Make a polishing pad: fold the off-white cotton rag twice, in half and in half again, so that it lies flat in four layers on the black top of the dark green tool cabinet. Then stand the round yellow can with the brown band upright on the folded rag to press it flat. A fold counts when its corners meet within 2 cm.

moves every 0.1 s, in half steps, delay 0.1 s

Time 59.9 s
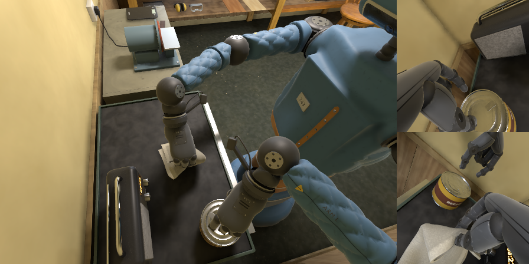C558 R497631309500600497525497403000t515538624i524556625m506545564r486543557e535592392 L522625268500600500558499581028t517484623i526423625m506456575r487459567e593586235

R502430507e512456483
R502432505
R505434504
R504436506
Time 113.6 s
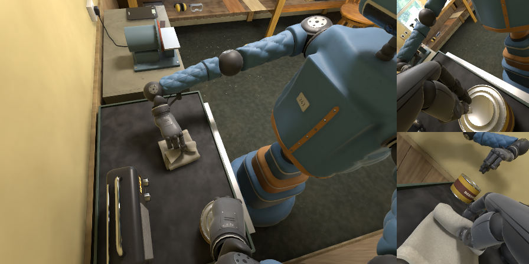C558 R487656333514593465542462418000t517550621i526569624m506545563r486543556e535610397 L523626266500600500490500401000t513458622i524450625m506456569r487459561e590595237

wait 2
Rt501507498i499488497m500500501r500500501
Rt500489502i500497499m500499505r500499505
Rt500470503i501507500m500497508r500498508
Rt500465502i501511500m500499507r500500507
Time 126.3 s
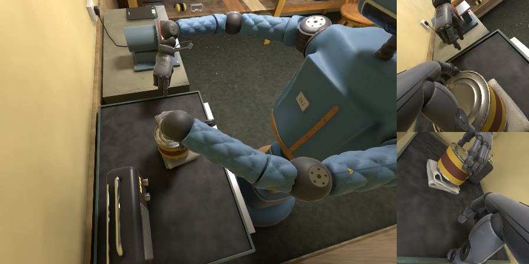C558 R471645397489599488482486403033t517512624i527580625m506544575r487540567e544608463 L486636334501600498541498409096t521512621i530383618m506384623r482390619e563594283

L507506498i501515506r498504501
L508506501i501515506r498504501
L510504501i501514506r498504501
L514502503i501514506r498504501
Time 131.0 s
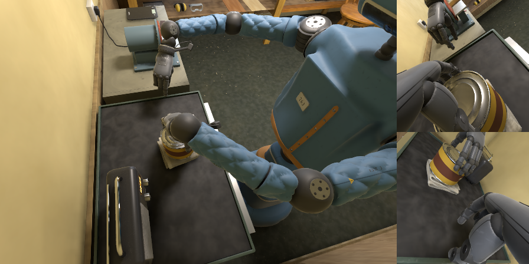C558 R471645397489599488481486403028t517515624i526576625m506544575r487540567e544608463 L490639336501600498541498409096t521512621i530384618m506384623r482390619e564597278

R506490464503524497500t501513498i499487498m500500497r500500498 L526466433502508501500i502513505r497507502
R507488456504532495500t500501500i500498500m500500499r500500499 L531482418502510501500i502513505r497507502
R505488451502534494500i500503500m500500501r500500501 L534490410502510501500i502513505r497507502e526504439
R505488449501536496500m500500502r500500501 L534488415500510500500i502513505r497507502e528500444
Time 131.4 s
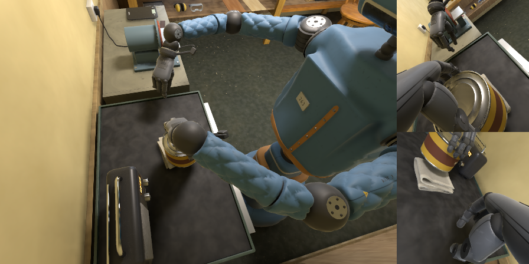C558 R471644391491599492464489407016t518523623i525567624m506544573r487540566e543606463 L494633323501600499536499407096t521512621i530384618m506384623r482390619e568596267

R504492442501536496500m500500501 L530490428500508500500i502513505r497507502e524502457
R502494435502536494500 L525494441500508500500i502513505r497507502e517504470
R500498428502536494500 L521498448500506500500i502513505r497507502e515504476
R500498428502536494500 L520498450500506500500i502513505m499524503r497507502e514506479
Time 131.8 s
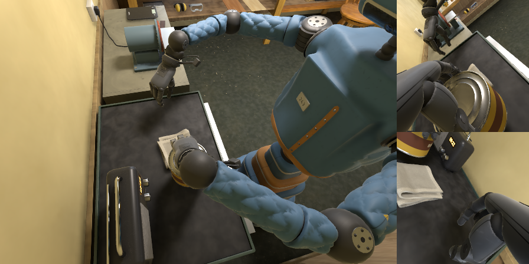C558 R471642379493600496441492420024t517518624i526574625m506544575r487540567e540604458 L500632307500600499530499405096t521512621i530384618m506384623r482390619e574597256

R500498428502536494500 L521498452502506501500i502513505m499524503r497507502e514504479
R500498428502536494500 L521498452502506501500i502513505r496507502e514500479
R500500428501536496500 L519498452500506500500i502513505r496507502
R499500430501536496500 L519498454i502513505r496507502
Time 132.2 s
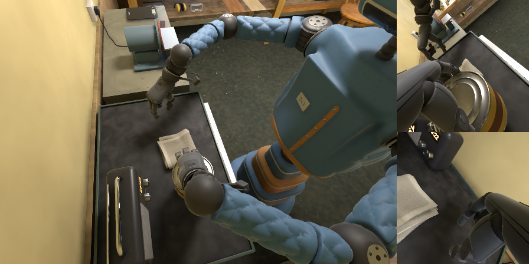C558 R471643363497600499421497438024t517518624i526574625m506544575r487540567e534602444 L504633296500600500526500403096t521512621i530384618m506384623r482390619e578598250

R501504430502534494500 L517498459500504500500i502513505r496507502
R504508436502532494500 L515496465500504500500i502513505r496507502
R505518443501530496500 L511494481i502513505r496507502
R507528451501526498500e499504430 Li502513505r496507502
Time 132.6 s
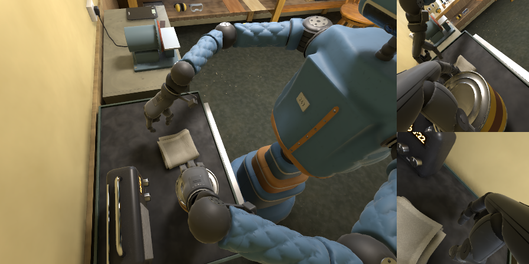C558 R470644347501600501408501460024t517518624i526574625m506544575r487540567e531602426 L507634287500600500522500402096t521512621i530384618m506384623r482390619e582599246

R508528460501520498500 L503494503i502513505r496507502
R506518472501514498500 Li502513505r496507502
R505510485501508498500 Li502513505r496507502
L503494503500502500500i502513505r496507502
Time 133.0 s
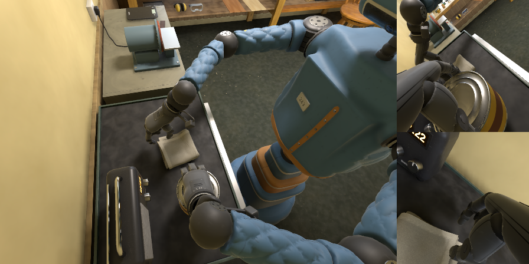C558 R471650338503600501403504476024t517518624i526574625m506544575r487540567e531603414 L507634286500600500522500403096t521512621i530384618m506384623r482390619e582599245

R503498503 Li502513505r496507502
L503492503500500500500i502513505r496507502
Li502513505r496507502
Li502513505r496507502
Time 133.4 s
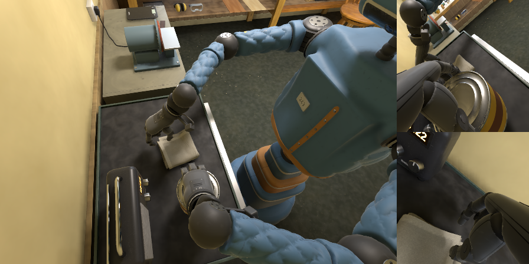C558 R471651337503600501403504477024t517518624i526574625m506544575r487540567e531603413 L507634286501600500522500402096t521512621i530384618m506384623r482390619e582599246

R503496503 L501494503t499460502i502513505r496507502
R502496505 L501494504i502513505r496507502
Li502513505r496507502
Li502513505r496507502
Li502513505r496507502
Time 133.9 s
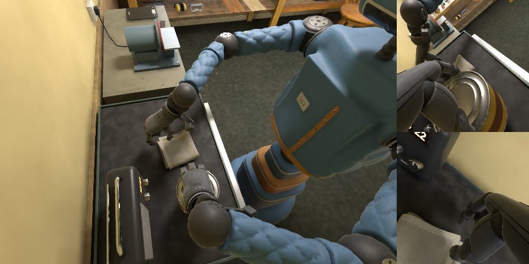C558 R471651338503600501403504477024t517518624i526574625m506544575r487540567e531603413 L507634286501600500522500402096t521512621i530383618m506384623r482390619e582599246

Li502513505r496507502
R503504503 Lt499461502i502513505r496507502
R505514504 Li502513505r496507502
R507522505498500499500 L503494503i502514505r496507502
R507520505 Li502514505r496507502
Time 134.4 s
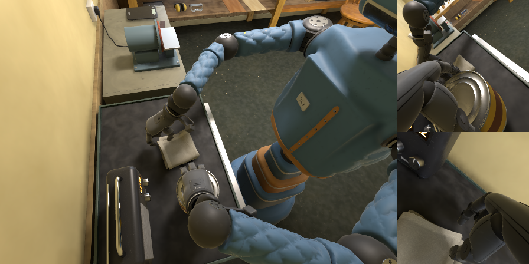C558 R472653338503600501403504477024t517518624i526574625m506544575r487540567e531604414 L507634286501600500522500402096t521512621i530383617m506384623r482390619e582599246

R505518504 Li502513505m500526503r496507502
R504514501 Li502513506m500526504r496507502
R504510501 Li502513506r496507502
Li502514506r496507502
